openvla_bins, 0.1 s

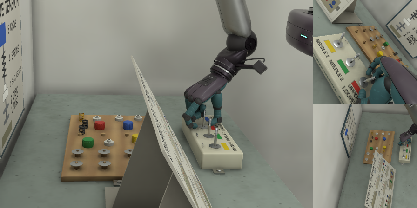R 113 61 1141, -5 95 31, -85 12 -52, 22, tips 17 21 107, 17 72 107, 6 44 67, -10 40 58, -22 40 54. Base. Camera 423, 5 -95 -30

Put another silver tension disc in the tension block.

128 127 128 128 128 128 67 128 128 128 128 128 128 128 128 129 128 128 130 128 128 130 128 128 128
